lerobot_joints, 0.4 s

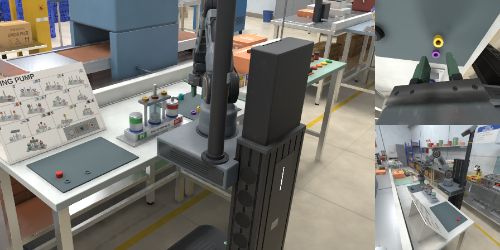R joints 41 29 115 1 37 29, 371 -266 88, 0 1 -100, -94 -34 0, 37. Torso joints 510. Base. Camera -704 1056 730, 59 -69 -43, -75 -66 4
{"j1.pos": 40.7, "j2.pos": 28.7, "j3.pos": 115.0, "j4.pos": 0.8, "j5.pos": 36.6, "j6.pos": 28.9, "grip.pos": 39, "t1.pos": 510.4, "forward.pos": 0.0, "left.pos": 0.0, "turn_left.pos": 0.0}

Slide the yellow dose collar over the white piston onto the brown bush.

{"j1.pos": 41.9, "j2.pos": 34.1, "j3.pos": 113.1, "j4.pos": 0.3, "j5.pos": 32.8, "j6.pos": 27.5, "grip.pos": 39, "t1.pos": 510.5, "forward.pos": 0.1, "left.pos": 0.0, "turn_left.pos": 0.0}
